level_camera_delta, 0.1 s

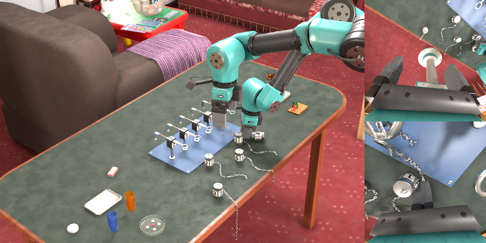R 190 1119 1639, -18 98 1, 5 0 100, 0. L 90 817 1308, 0 100 0, 35 0 94, 94. Camera 1140, -2 54 84, 100 4 0

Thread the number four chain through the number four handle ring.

R501497500500500500500 L500500500
